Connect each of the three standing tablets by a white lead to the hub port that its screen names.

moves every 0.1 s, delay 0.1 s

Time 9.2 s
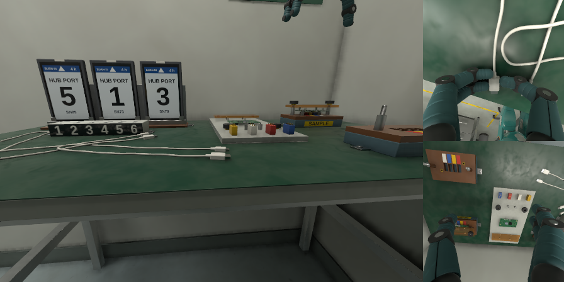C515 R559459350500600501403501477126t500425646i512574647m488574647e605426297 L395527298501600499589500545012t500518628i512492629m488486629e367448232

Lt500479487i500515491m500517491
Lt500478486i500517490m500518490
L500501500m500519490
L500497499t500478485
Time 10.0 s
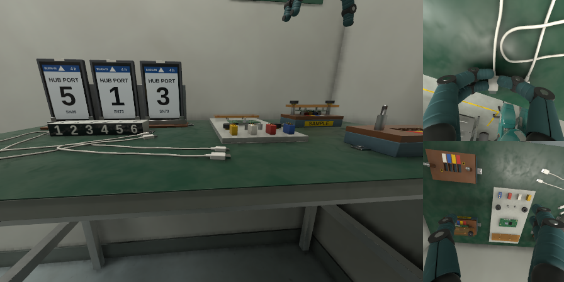C515 R560458350500600501403501477126t500425646i512574647m488574647e605426296 L395523297501600499589500545008t500514629i512493630m488486631e367447231

L500491500t500477482i500519487
hold
L500500500
hold
L500498501500499499500
L500492502502496497500
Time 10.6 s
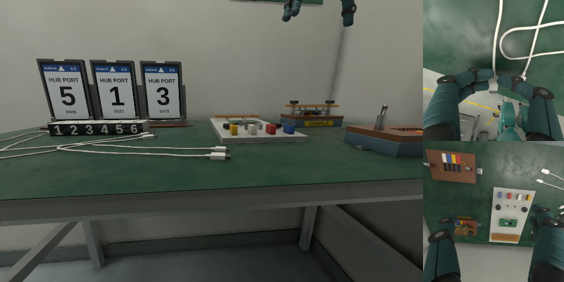C515 R559459350500600501403501477126t500425646i512574647m488574647e605426296 L395520297501600499589500545008t500514629i512492630m488486631e367447230

L499485502503491493500
L499484503501483488500
L498486505499477484500
L498489507497476482500
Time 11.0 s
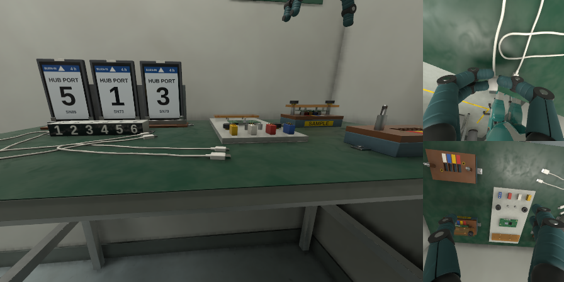C515 R559458350500600501403501477126t500425646i512574647m488574647e605426296 L395514299514599502579487561008t500514629i512493630m488486631e367447226

L498490508496476481500
L499491508495476481500
L499492508494476481500
L499493508493477481500
